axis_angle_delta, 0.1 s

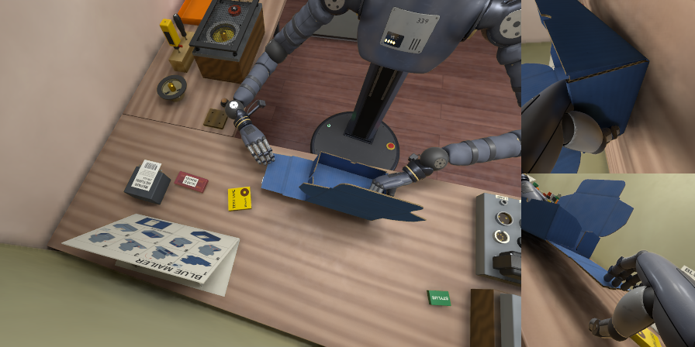R 525 -282 60, 39 59 -71, 39 59 71, 57, tips 15 11 125, 21 83 126, 4 83 125, -12 84 122, -28 86 109. L 531 131 33, 77 9 -63, -18 98 -7, 4, tips 16 -39 124, 20 -58 124, 4 -57 124, -12 -55 121, -28 -58 110. Base. Camera 885 -24 929, -30 -27 -91, -44 89 -11

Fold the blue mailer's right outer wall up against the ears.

right position: 0.1 0.1 -0.1; rotation: -0.96 0.22 0.17 0.1; gripper: 5.7; thumb: 0.0 0.0 0.0; index: 0.0 0.0 0.0; middle: 0.0 0.0 0.0; ring: 0.0 0.0 0.0; little: 0.0 0.0 0.0
left position: 0.1 0.1 -0.2; rotation: 0.16 -0.90 -0.40 1.0; gripper: 0.0; thumb: 0.1 -3.0 -1.5; index: 0.0 1.5 -0.6; middle: 0.1 0.4 -0.2; ring: 0.0 0.2 -0.1; little: 0.0 0.0 0.0
